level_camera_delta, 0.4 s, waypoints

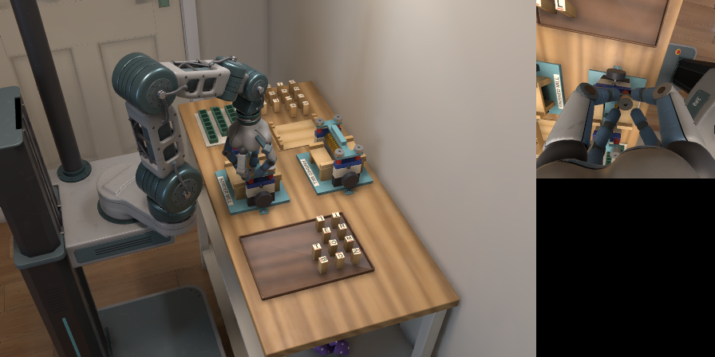R -48 1000 1127, 0 100 0, -95 0 30, 33, tips 0 -26 158, 26 0 158, 0 26 157, -26 0 157. Base. Camera 1141, 0 68 74, 100 0 0

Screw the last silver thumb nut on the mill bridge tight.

R499502500500426499487t500506500i493500500m500494500r506500500 B500500500
